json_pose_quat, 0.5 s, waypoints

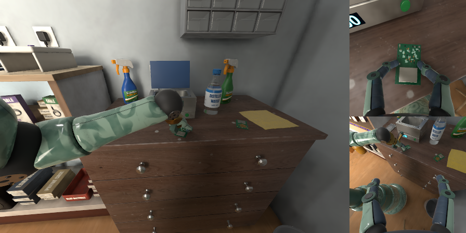R 341 -59 247, 12 76 -64, 98 -19 -4, 83, tips 0 -50 96, 0 49 97. L 376 264 9, 59 20 -78, 33 -95 0, 27, tips 0 20 96, 0 -18 96. Camera 101 59 244, 67 58 -47, 66 -76 0
{"right": {"position": [0.341, -0.059, 0.247], "rotation": [0.286, -0.704, -0.570, -0.314], "gripper": 0.083, "thumb": [0.000, -0.050, 0.096], "index": [0.000, 0.049, 0.097]}, "left": {"position": [0.376, 0.264, 0.009], "rotation": [0.054, -0.931, -0.156, -0.326], "gripper": 0.027, "thumb": [0.000, 0.020, 0.096], "index": [0.000, -0.018, 0.096]}}

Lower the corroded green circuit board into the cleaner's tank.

{"right": {"rotation": [0.285, -0.704, -0.570, -0.314]}, "left": {"position": [0.373, 0.270, 0.045], "rotation": [0.064, -0.927, -0.176, -0.324], "gripper": 0.012, "thumb": [0.000, 0.006, 0.092], "index": [0.000, 0.000, 0.090]}}
